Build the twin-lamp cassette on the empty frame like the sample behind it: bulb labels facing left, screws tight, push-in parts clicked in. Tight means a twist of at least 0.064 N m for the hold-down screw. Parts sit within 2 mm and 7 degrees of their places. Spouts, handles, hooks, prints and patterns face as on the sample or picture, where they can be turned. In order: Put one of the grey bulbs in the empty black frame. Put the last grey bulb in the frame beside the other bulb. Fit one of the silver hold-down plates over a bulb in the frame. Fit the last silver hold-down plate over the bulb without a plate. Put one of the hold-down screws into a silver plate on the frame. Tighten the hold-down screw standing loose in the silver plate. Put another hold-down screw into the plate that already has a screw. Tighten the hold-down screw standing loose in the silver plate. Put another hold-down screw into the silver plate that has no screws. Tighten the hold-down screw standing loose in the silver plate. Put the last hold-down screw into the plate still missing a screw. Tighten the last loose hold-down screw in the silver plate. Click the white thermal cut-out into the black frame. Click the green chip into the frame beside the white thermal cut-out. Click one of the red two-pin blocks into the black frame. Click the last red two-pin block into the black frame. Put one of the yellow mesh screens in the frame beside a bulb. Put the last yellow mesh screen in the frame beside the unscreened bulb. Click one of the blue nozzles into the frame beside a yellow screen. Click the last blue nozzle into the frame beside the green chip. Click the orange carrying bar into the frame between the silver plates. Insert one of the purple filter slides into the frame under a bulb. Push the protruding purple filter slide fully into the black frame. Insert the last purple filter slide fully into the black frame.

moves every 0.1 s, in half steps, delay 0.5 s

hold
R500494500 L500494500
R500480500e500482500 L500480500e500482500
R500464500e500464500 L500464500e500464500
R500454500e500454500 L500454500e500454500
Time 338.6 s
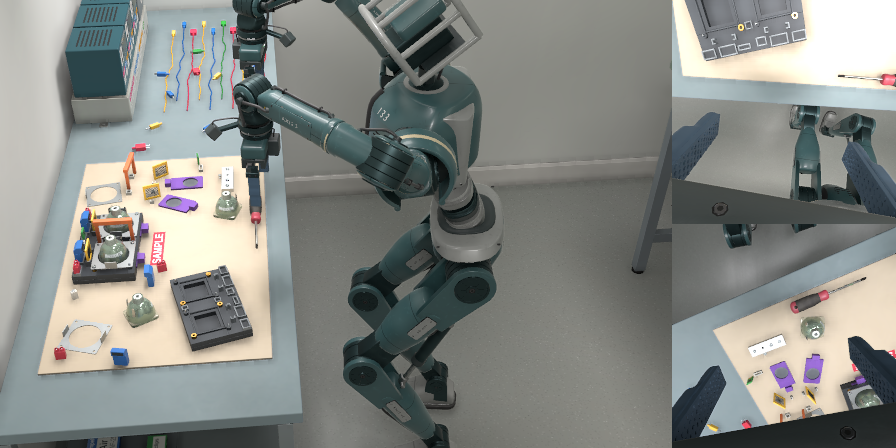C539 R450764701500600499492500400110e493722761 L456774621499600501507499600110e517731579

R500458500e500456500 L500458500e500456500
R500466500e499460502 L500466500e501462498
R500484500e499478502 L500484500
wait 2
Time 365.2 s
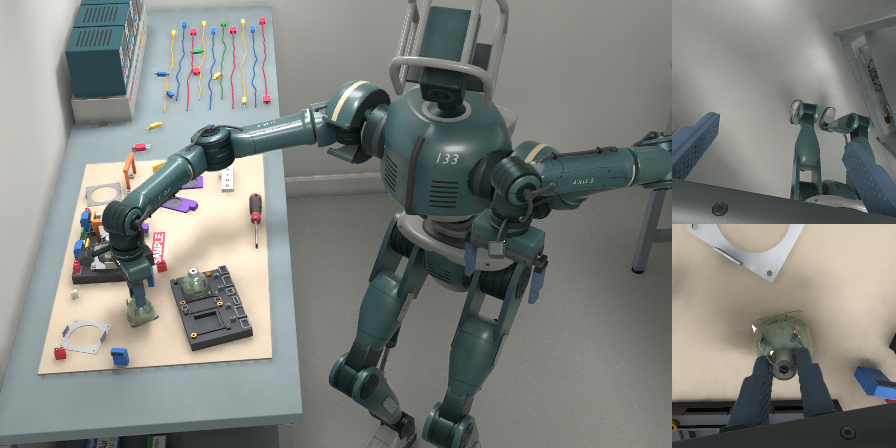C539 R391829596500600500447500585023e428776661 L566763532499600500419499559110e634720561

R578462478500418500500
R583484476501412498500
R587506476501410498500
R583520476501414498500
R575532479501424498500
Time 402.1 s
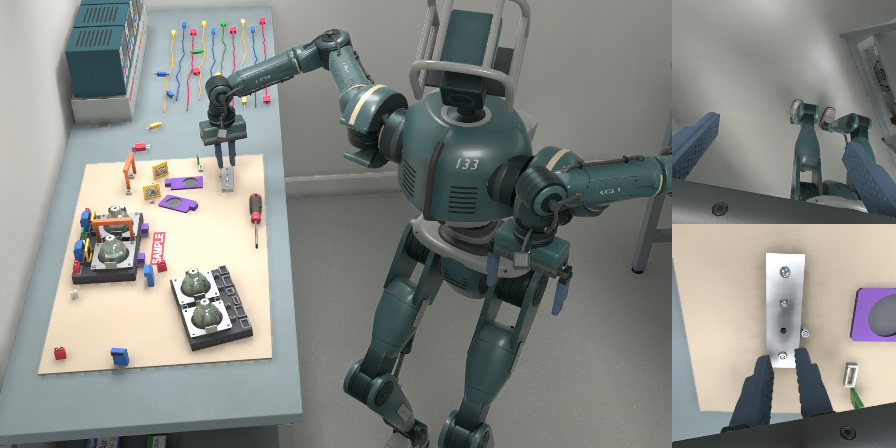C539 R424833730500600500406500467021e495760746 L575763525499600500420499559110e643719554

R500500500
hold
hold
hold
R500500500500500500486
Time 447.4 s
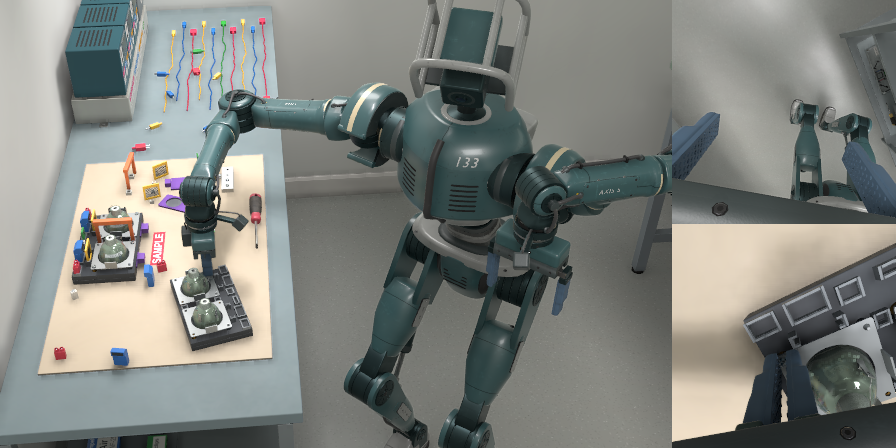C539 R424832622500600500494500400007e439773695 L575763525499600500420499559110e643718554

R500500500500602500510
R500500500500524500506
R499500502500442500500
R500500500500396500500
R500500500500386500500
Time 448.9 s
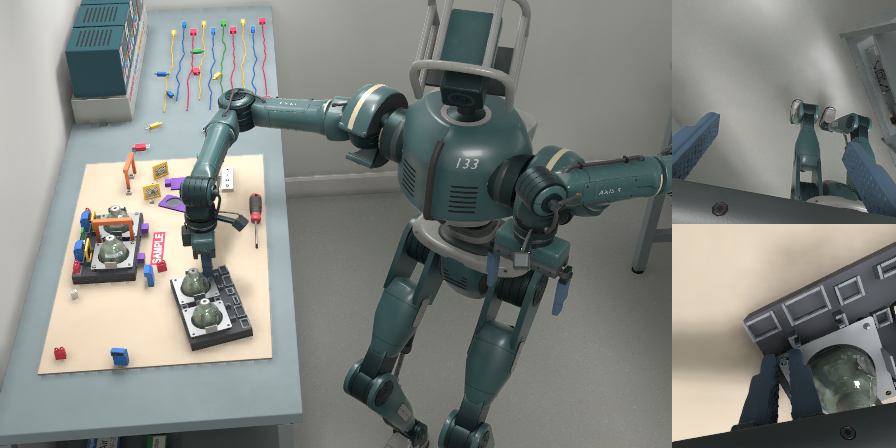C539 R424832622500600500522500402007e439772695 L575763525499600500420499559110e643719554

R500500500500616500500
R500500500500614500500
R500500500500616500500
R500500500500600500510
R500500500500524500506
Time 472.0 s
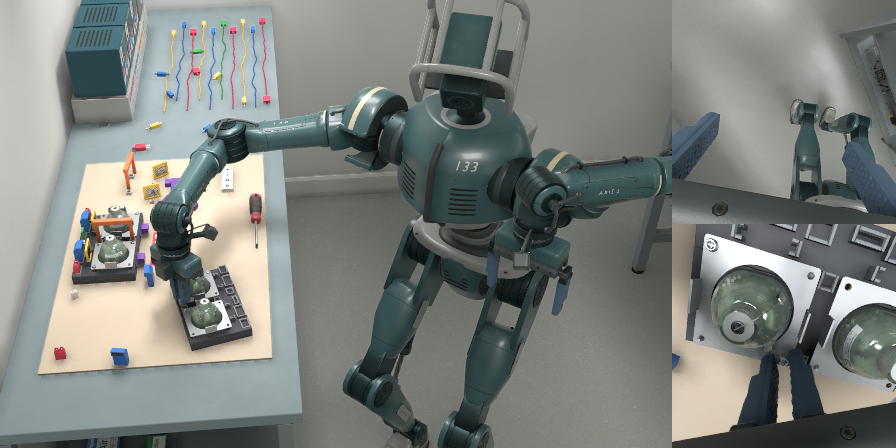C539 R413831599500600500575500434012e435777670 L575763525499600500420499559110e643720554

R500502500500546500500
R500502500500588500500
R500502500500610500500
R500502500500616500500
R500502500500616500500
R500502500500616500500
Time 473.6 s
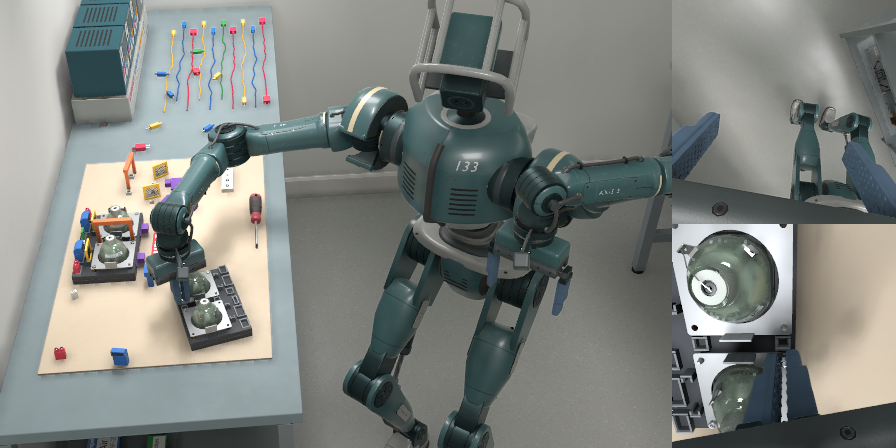C539 R413831599500600500403500475007e436780670 L575763525499600500420499559110e643720554

R502502501500616500500
R502502501500616500500
R502502501501618498500
R502502501501612498500
R502502501500586500500
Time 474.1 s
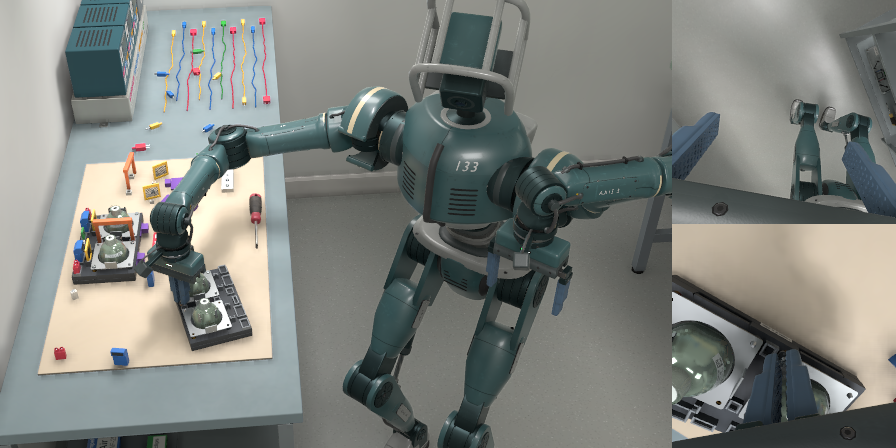C539 R413831599500600500428500570007e436780670 L575763525499600500420499560110e643720554

R502502501500556500500
R502502501501542498500
R502502501501538498500
R502502501500538500500
R502502501500542500500
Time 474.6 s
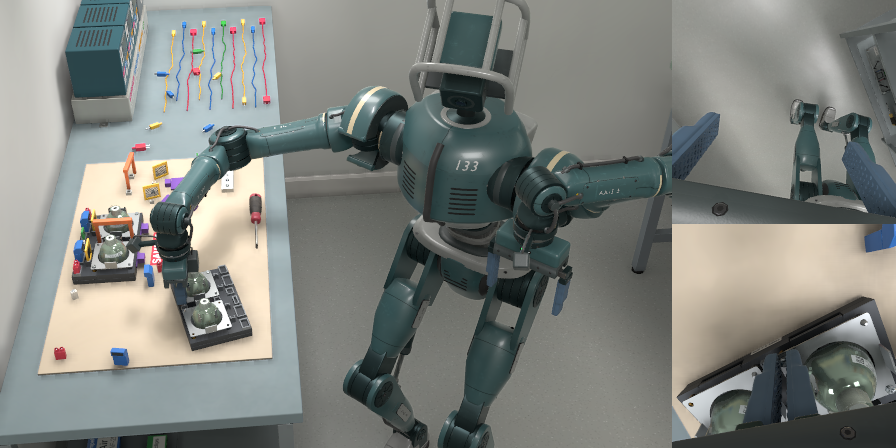C539 R413831599500600500510500600007e436782670 L575763525499600500420499559110e643720554

R502502501501568498500
R502502501501596498500
R502502501500612500500e500500500
R503502499500600500510
R503502499500524500506
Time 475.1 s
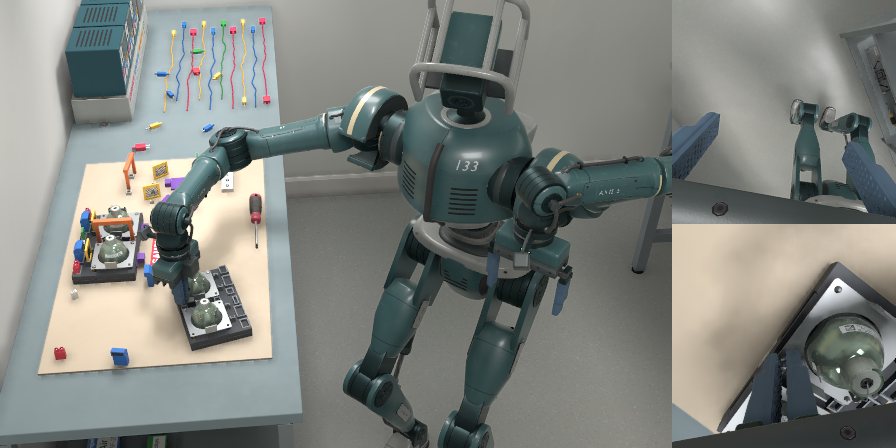C539 R413831599499600500550501587007e436782670 L575763525499600500420499559110e643720554

R500502500500442500500
R498498499500394500500
R498498499500384500500
R500498500500384500500
R500500500500384500500
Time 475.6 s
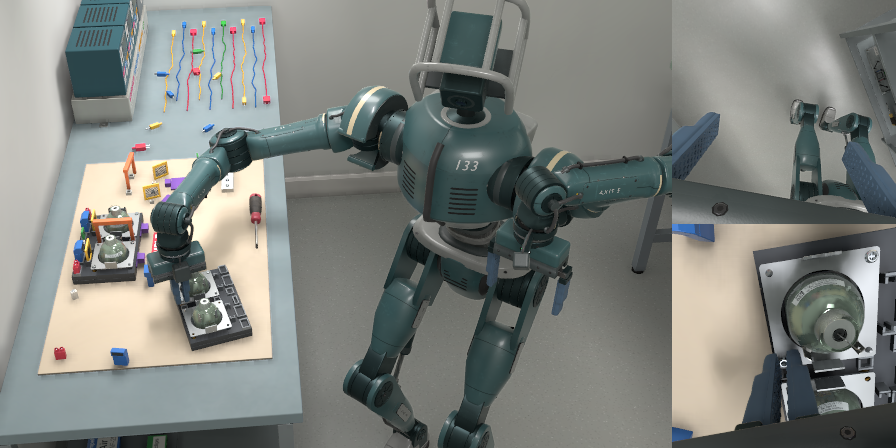C539 R413832599500600500594500534014e436783669 L575763525499600500420499559110e643720554

R500500500500384500500
R500500500500384500500
R499500502500384500500
R500500500500384500500
R498500499500386500500
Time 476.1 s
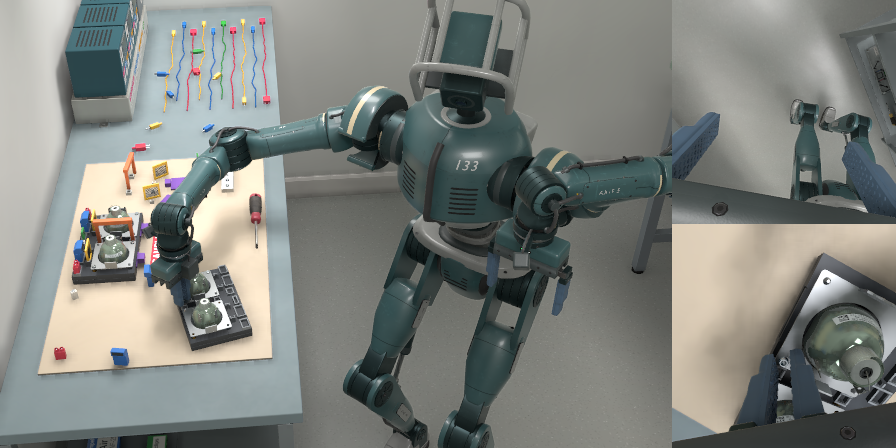C539 R413831599499600500534500594013e436782670 L575763525499600500420499559110e643720554

R498500499500384500500
R500500500500384500500
R500500500500384500500
R500500500500382500500
R500500500500384500500
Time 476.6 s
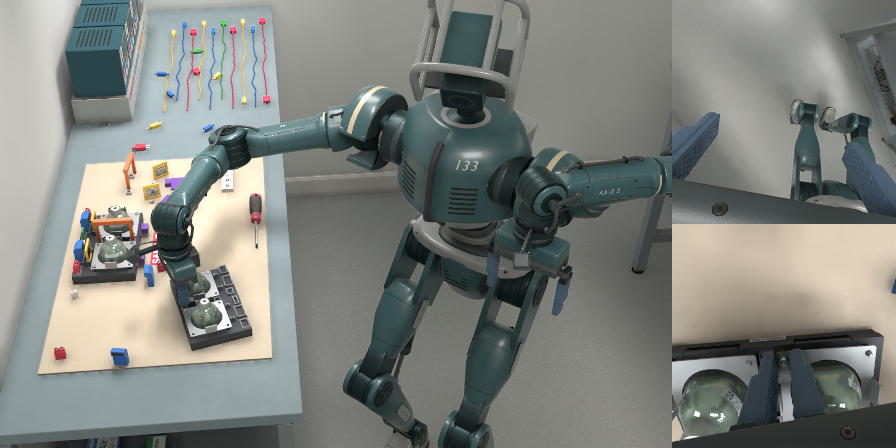C539 R413832599500600500437500577013e436781670 L575763525499600500420499559110e643720554

R500500500500384500500
R500500500500384500500
R500498500500384500500
R500498500500384500500
R500500500500384500500
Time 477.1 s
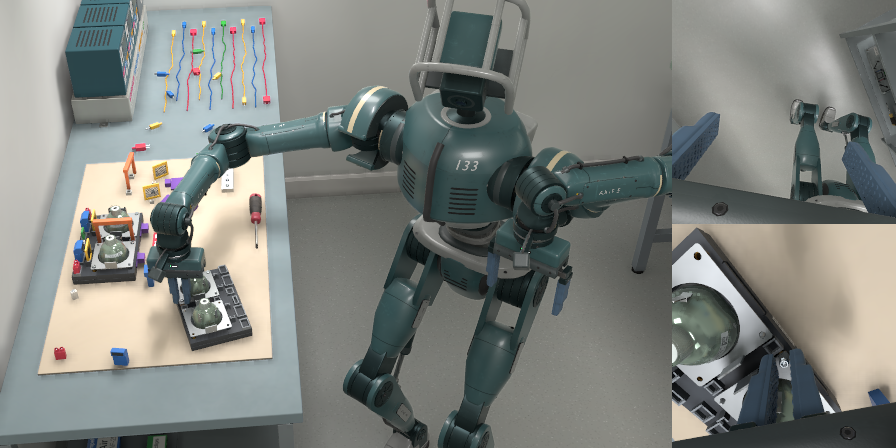C539 R413832599500600500401500485013e436780670 L575763525499600500420499559110e643720554

R500502500500384500500e498492499
R500500500500386500500
R500500500500384500500
R500500500500382500500
R500500500500392500500
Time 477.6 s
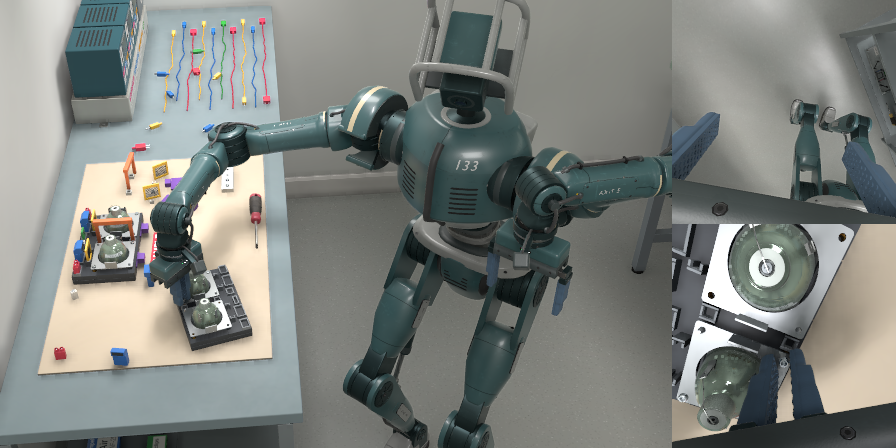C539 R413831599500600500472499404013e436779670 L575763525499600500420499559110e643720554

R500500500502430501500
R500500500502472501500
R500500500
hold
hold
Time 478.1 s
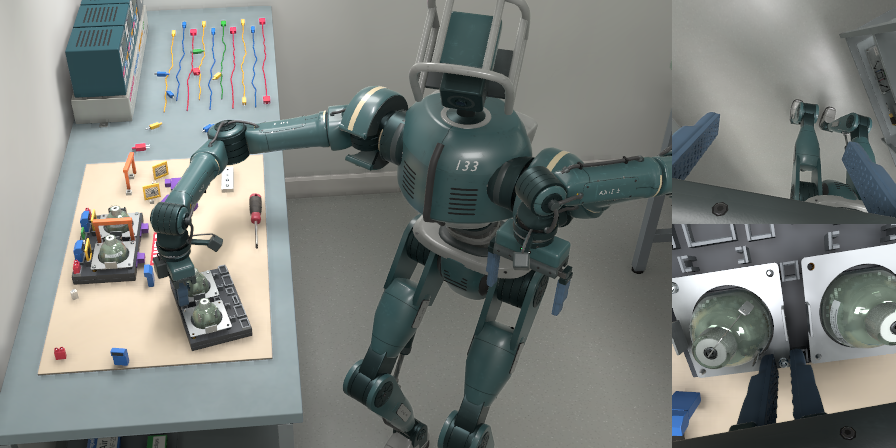C539 R413831599500600499566500425013e435778670 L575763525499600500420499559110e643720554

hold
R500500500500500500487
hold
R500500500500508500500
R500500500500546500500
R500502500500588500500
R500502500500610500500
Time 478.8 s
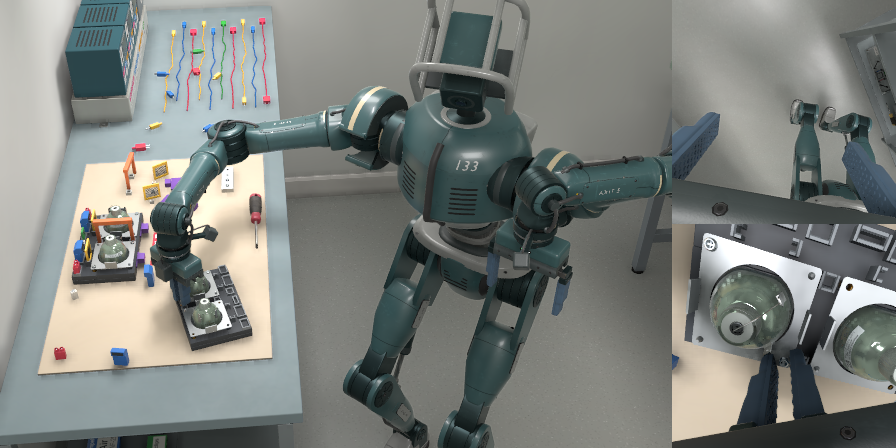C539 R413831599500600500575500434009e435778670 L575763525499600500420499559110e643720554

R500502500500616500500
R500502500500616500500
R500502500500616500500
R500502500500614500500e499494502
R500502500500616500500
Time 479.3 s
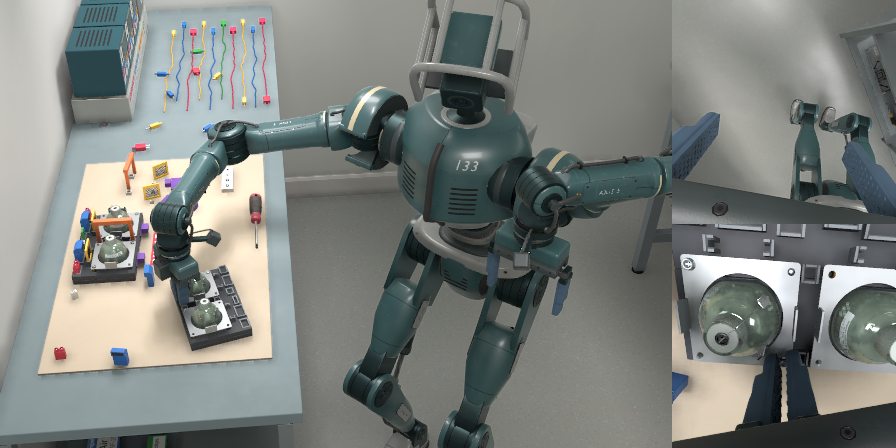C539 R413831599500600500533500406007e436778670 L575763525499600500420499559110e643720554

R500502500500616500500
R500502500500616500500
R500502500500616500500
R500500500500616500500
R500500500500616500500
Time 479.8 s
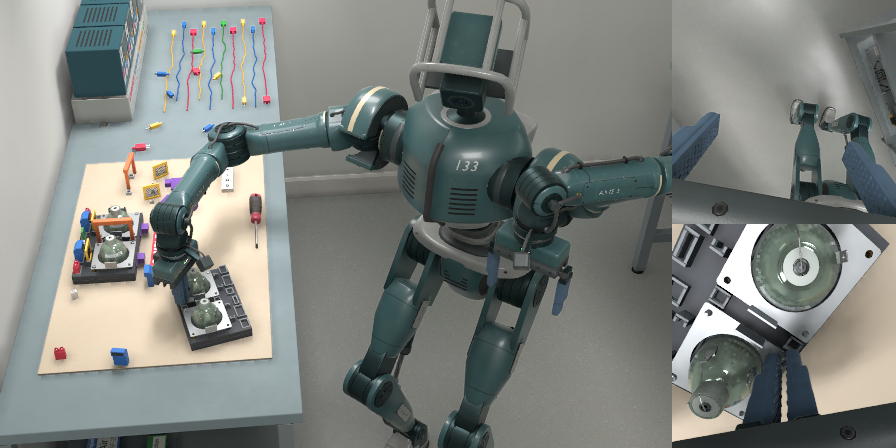C539 R413831599500600500445500417007e435778670 L575763525499600500420499559110e643720554

R500500500500616500500
R500500500502616501500
R500500500502616501500
R500500500500618500500
R500500500500616500500
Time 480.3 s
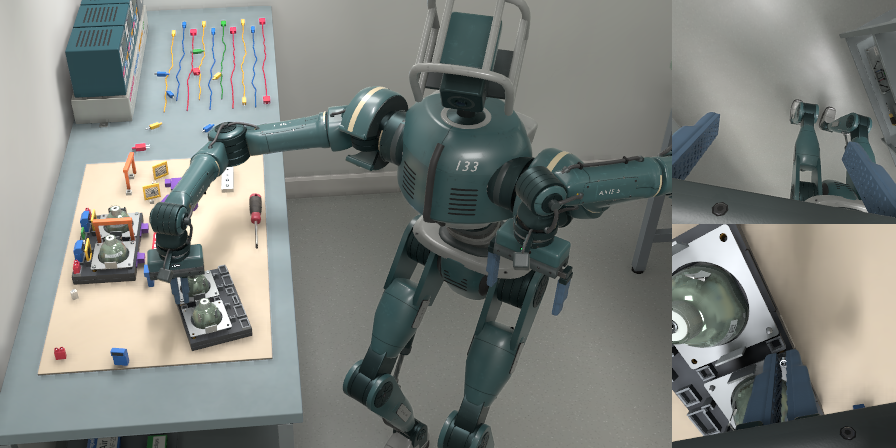C539 R413832599500600500401500515007e436779670 L575763525499600500420499559110e643720554

R500500500500616500500
R500500500500616500500
R500500500500616500500
R500500500500616500500
R500500500500618500500
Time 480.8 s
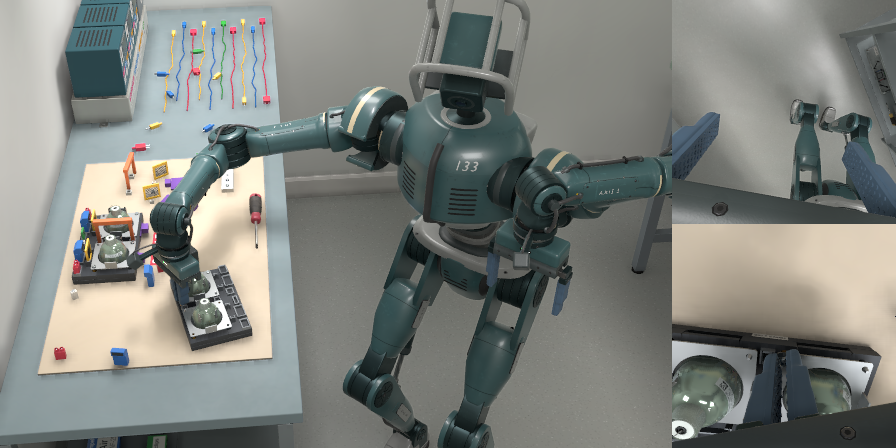C539 R413832599500600500453500588007e436781670 L575763525499600500420499559110e643720554

R500500500500616500500
R500500500500616500500
R500500500500600500510
R500500500500524500506
R500502500500442500500
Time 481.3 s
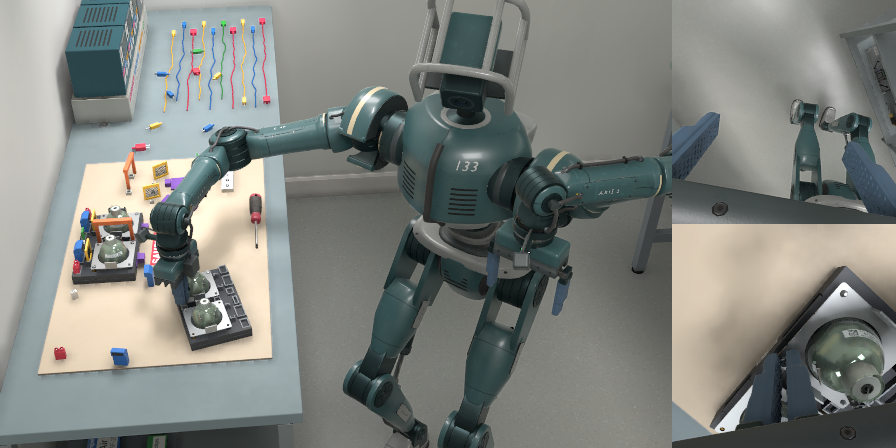C539 R413832599500600500551500586007e436782670 L575763525499600500420499559110e643720554

R500502500500394500500
R500500500500384500500
R500498500500384500500
R500500500500386500500e498490499
R500500500500384500500
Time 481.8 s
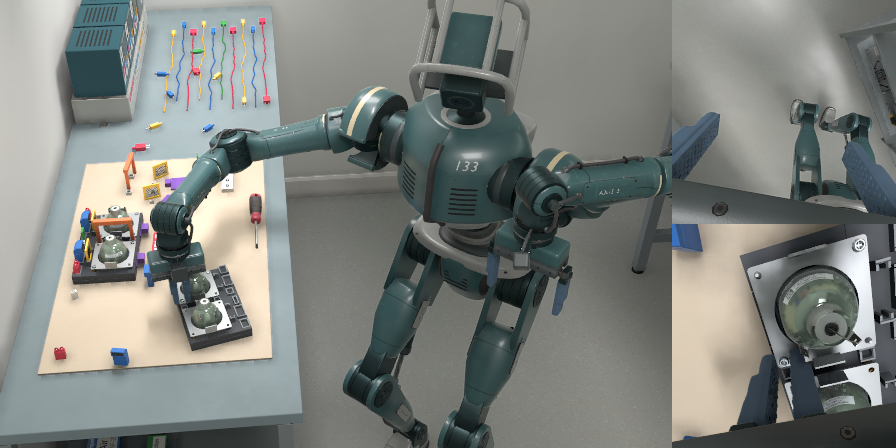C539 R413832599500600500587500549013e436783669 L575763525499600500420499559110e643720554

R500500500500384500500
R500500500500384500500
R500500500500384500500
R500500500500384500500
R500500500500384500500
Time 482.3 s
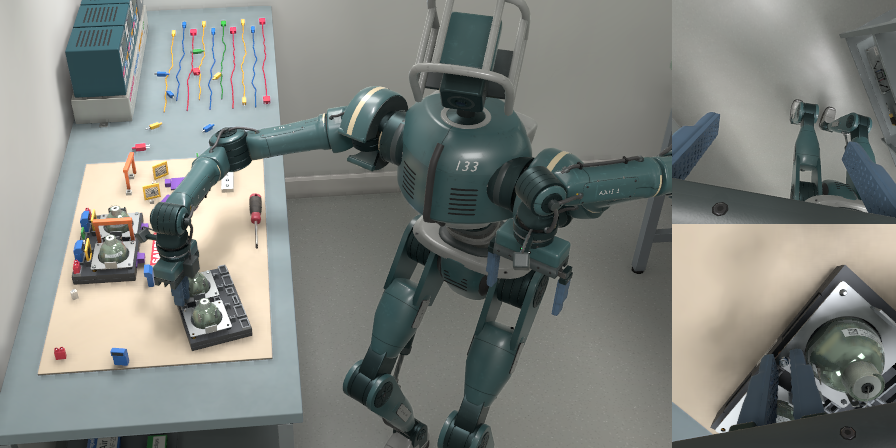C539 R413832599500600500504500600013e436781669 L575763525499600500420499560110e643720554

R500500500500386500500
R500500500498384499500
R500500500498384499500
R499500502500384500500
R500500500500384500500
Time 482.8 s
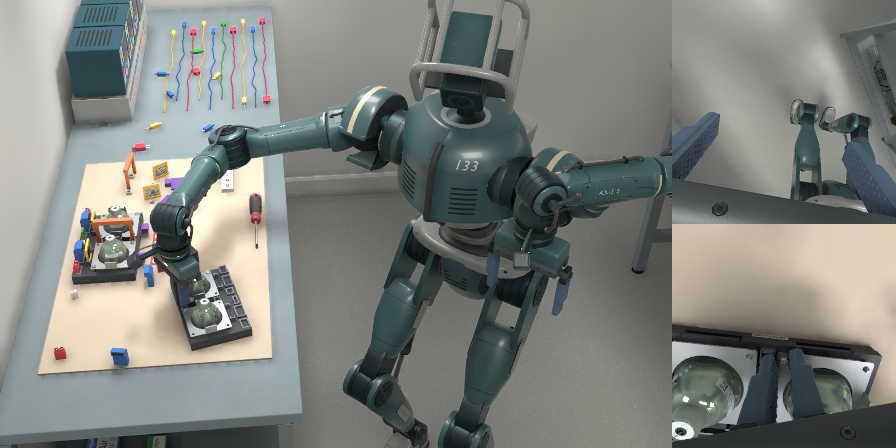C539 R413832599500600500416500554013e436780669 L575763525499600500420499559110e643720554

R500500500500384500500
R500498500500384500500
R500498500500386500500
R500500500500384500500
R500502500500384500500e499492502
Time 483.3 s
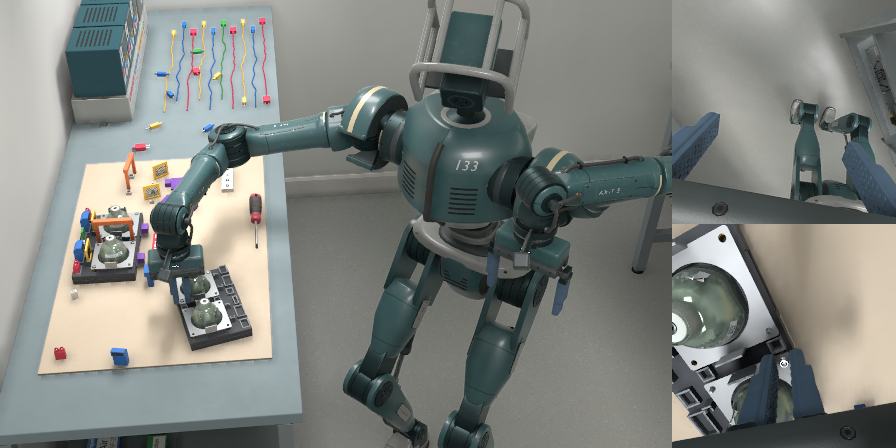C539 R413832599500600500406500466013e436780670 L575763525499600500420499559110e643720554

R500500500500384500500
R500498500500384500500
R500500500500384500500
R500502500500392500500
R500500500500430500500
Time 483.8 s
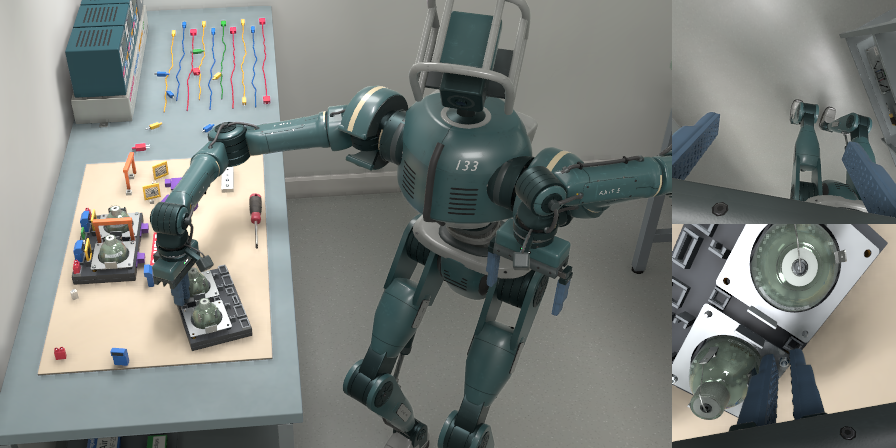C539 R413832599500600500481500402013e436778670 L575763525499600500420499559110e643720554

R500500500500472500500
hold
hold
hold
R500502500500500500487
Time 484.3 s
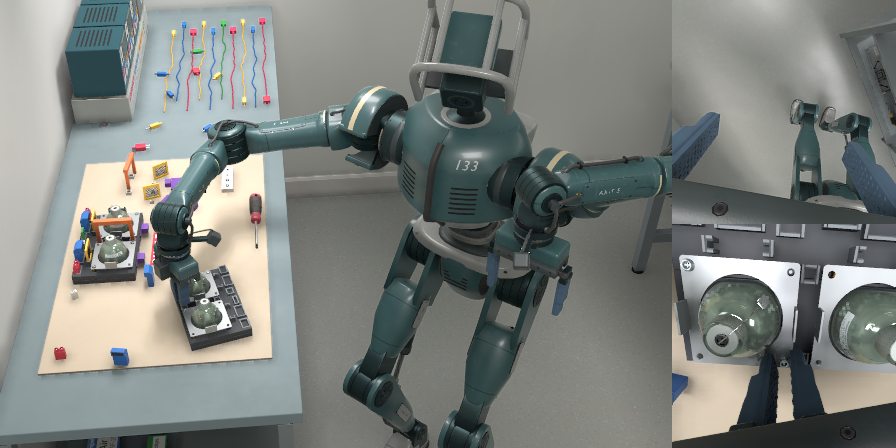C539 R413832599500600500571500430013e435778670 L575763525499600500420499559110e643720554

hold
R500500500500508500500
R500500500500546500500
R500500500500588500500
R500500500500610500500
R500500500500616500500
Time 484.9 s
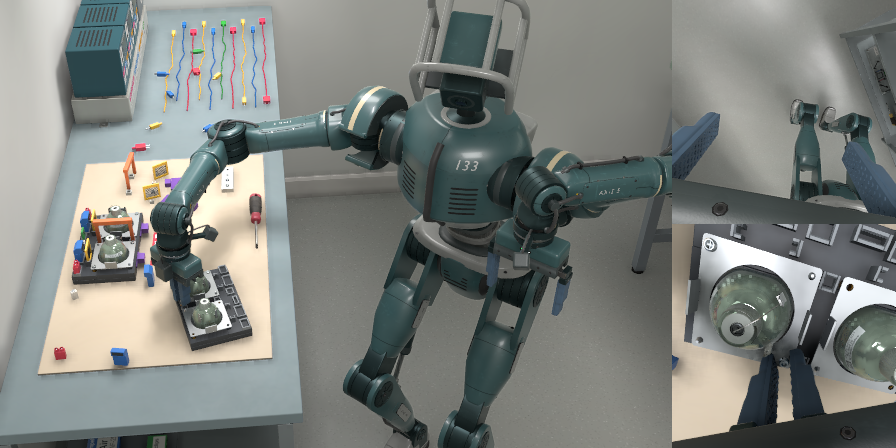C539 R413832599500600500575500434007e436778670 L575763525499600500420499559110e643720554

R500500500500616500500
R500500500500616500500
R500500500500616500500e500500500
R500500500500616500500
R500500500500616500500
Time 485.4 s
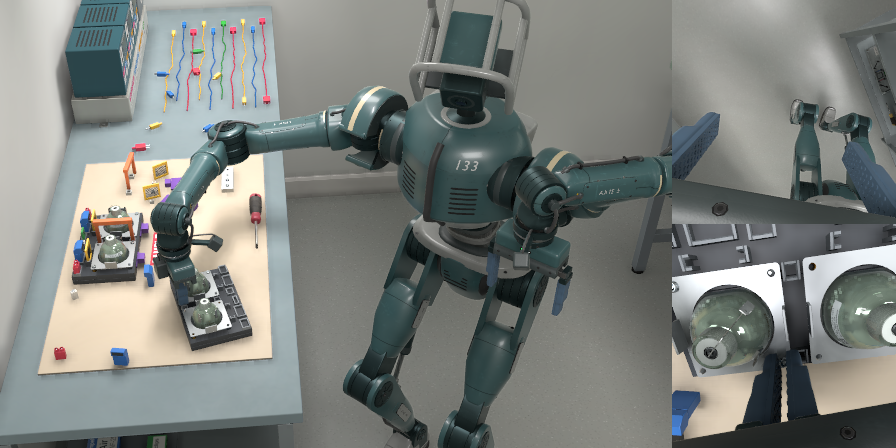C539 R413832599500600500523500403007e436778670 L575763525499600500420499559110e643720554

R500500500500616500500
R500500500500616500500
R500500500500616500500
R500500500500616500500
R500500500500614500500
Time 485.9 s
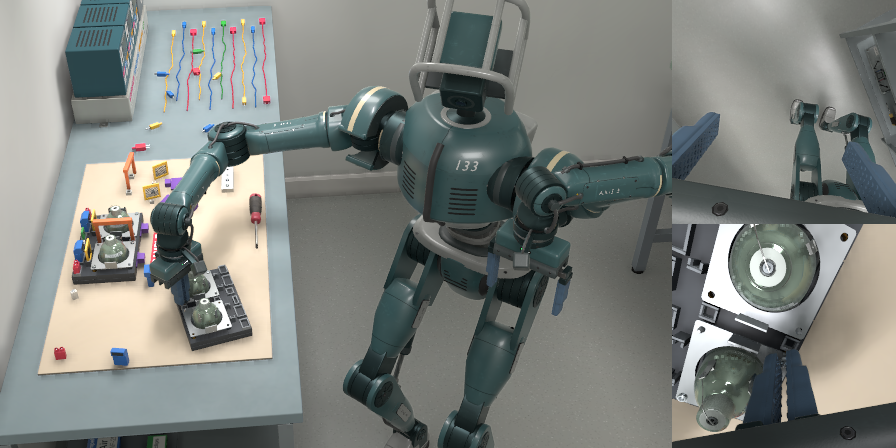C539 R413832599500600500428500430007e436779670 L575763525499600500420499559110e643720554

R500500500500616500500e500500500
R500500500500616500500
R500500500500616500500
R500500500500616500500
R500500500500616500500
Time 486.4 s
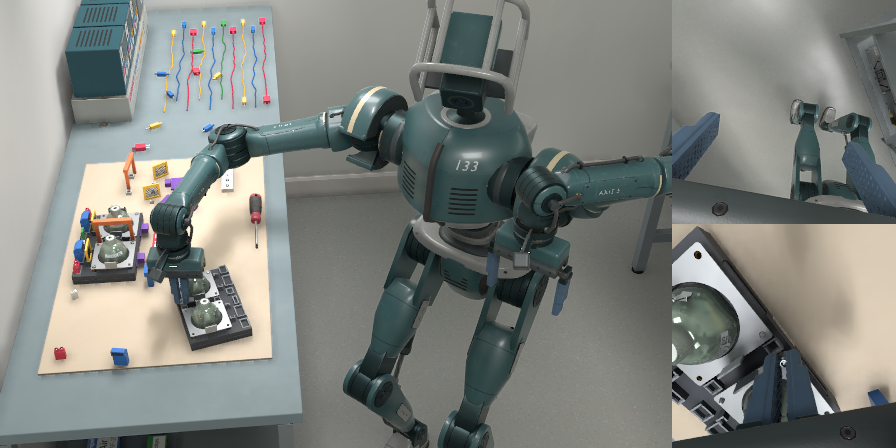C539 R413832599500600500403500525007e436781669 L575763525499600500420499559110e643720554

R500500500500616500500
R500500500502616501500
R500500500502616501500
R500500500500616500500
R500500500500616500500
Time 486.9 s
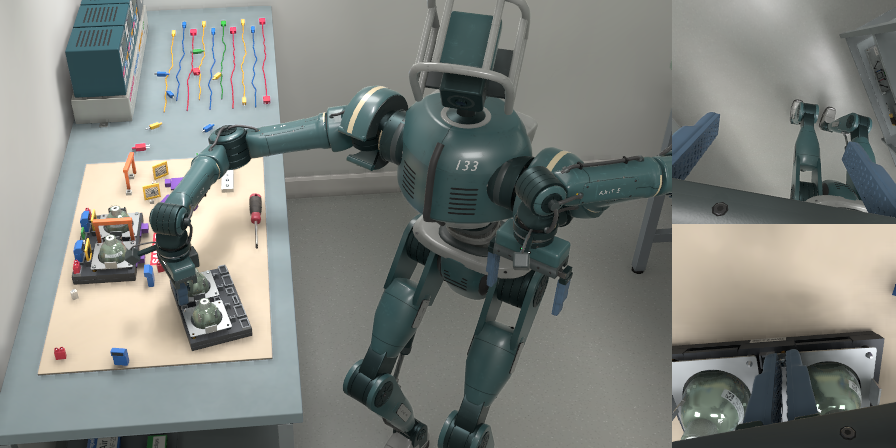C539 R413832599500600500483500598007e436781669 L575763525499600500420499559110e643720554

R500500500500616500500e500500500
R500500500500602500510
R500500500500524500506
R500502500500440500500
R500500500500394500500
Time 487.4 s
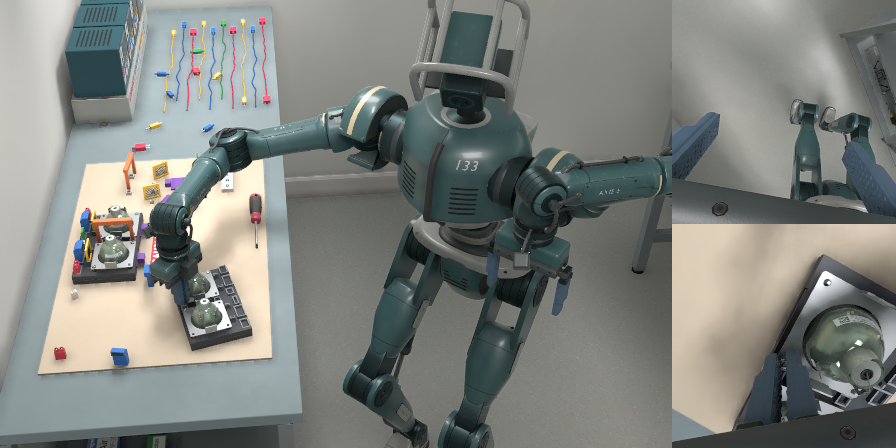C539 R413832599500600500575500566007e436783669 L575763525499600500420499559110e643720554

R500500500500384500500
R500500500500384500500
R500500500500384500500
R500500500500384500500
R500500500500384500500
